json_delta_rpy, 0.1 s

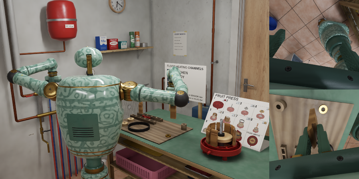R 228 -508 233, 1 1 -100, -93 37 0, 13. L 361 376 295, 0 0 -100, 0 -100 0, 110. Base. Camera -1484 -454 714, 97 12 -21, 11 -99 -3

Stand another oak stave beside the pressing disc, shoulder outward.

{"right": {"position": {"x": -18.5, "y": -15.0, "z": 3.2}, "rotation": {"roll": -0.2, "pitch": -0.2, "yaw": 0.9}, "grip": 0.00}}
